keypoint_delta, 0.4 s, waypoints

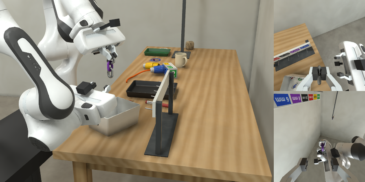R -127 354 990, 52 -31 79, -83 1 55, 48. L -88 262 1055, 56 71 -43, -61 0 -79, 7. Camera 639, 0 35 94, 100 1 0

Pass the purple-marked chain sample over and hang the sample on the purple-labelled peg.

R531476573500493495501492496 L501501501505499505496499493
